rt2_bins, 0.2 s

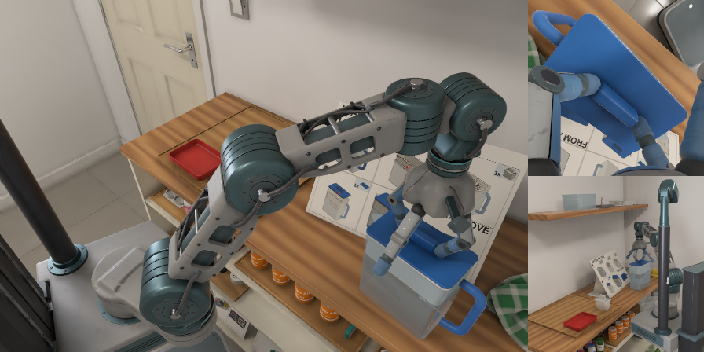R 551 -287 217, 0 0 -100, -19 98 0, 54, tips 0 -36 157, 118 0 143, 0 37 157, -118 0 143. Base. Camera 118 -559 749, 33 69 -65, 88 -47 -5

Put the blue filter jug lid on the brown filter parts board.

0 128 128 140 128 128 128 192 128 128 128 124 128 130 128 128 128 132 128 130 128 128 128
